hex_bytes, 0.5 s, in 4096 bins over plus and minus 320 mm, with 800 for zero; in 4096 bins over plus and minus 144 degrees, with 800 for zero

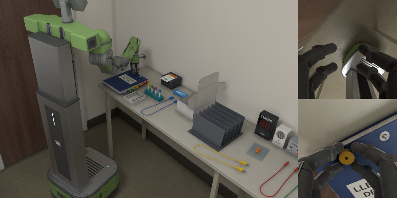R -86 1148 2142, 1 100 0, 27 0 -96, 10, tips 19 -13 147, 18 14 147, -18 13 147, -18 -14 147. L -636 1129 2159, 0 100 0, 100 0 -7, 33, tips 18 25 147, 18 -25 147, -18 -25 147, -18 25 147. Base. Camera 1198, 1 55 83, 100 -2 0

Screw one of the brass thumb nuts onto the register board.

7FD8008008027FD80BFFF80081F8008007E28018007E280180081E801800800800800800800BBE800800800800800800800800800800800800800800800
